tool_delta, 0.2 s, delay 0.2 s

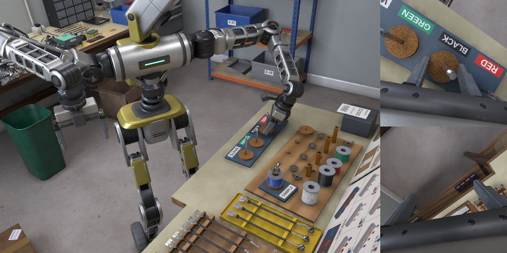R -347 577 805, 0 100 0, 92 0 40, 110. L 264 829 1175, -41 91 13, 29 0 96, 54. Base. Camera 868, -4 56 83, 100 7 0

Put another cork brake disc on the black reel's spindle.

R500500500 L496500510500499500490 B500500500
